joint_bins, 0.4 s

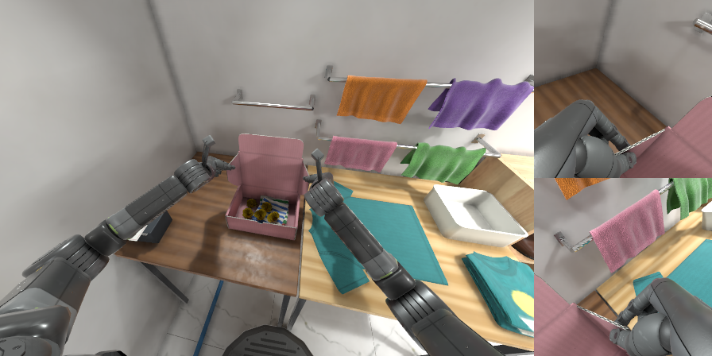R joints 37 14 -43 104 -8 -83 123, 580 -64 970, 63 51 -58, 54 -83 -14, 0, tips 17 40 125, 19 54 126, 7 45 63, -11 43 56, -22 42 51. L joints 40 44 -42 104 19 -61 120, 604 228 971, 58 -57 -59, -62 -77 13, 0, tips 17 -39 124, 17 -52 126, 6 -45 63, -10 -43 56, -22 -41 51. Torso joints 329. Base. Head 8 42. Camera 83 13 1426, 72 10 -68, 14 -99 0

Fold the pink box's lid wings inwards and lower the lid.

130 110 126 119 109 105 144 0 127 126 128 128 130 129 128 128 128 128 128 128 128 128 128 131 118 125 132 114 100 149 0 127 129 129 128 126 128 128 128 128 128 128 128 128 128 128 128 128 128 128 128 128
